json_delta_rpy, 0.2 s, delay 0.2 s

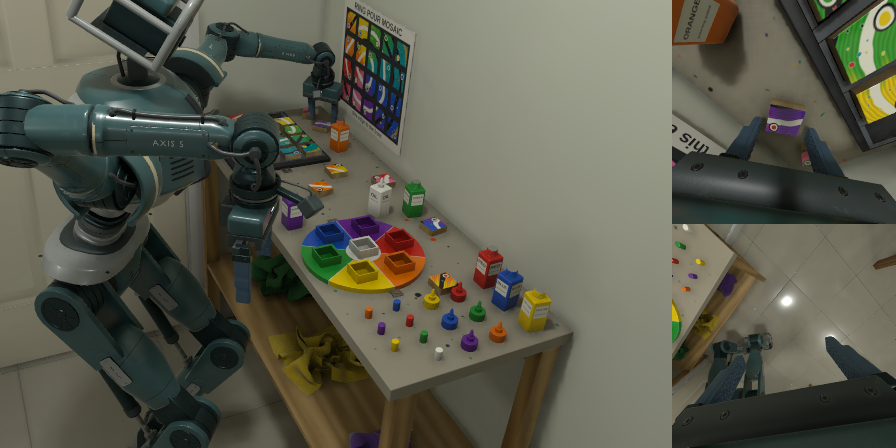R 361 -411 301, 0 0 -100, 0 -100 0, 110. L 284 748 40, 4 21 -98, -97 24 1, 60. Base. Camera 566 -1245 923, -9 84 -53, 99 15 7

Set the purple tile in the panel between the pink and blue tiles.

{"left": {"position": {"x": -0.2, "y": 0.0, "z": -2.6}, "grip": 0.36}}
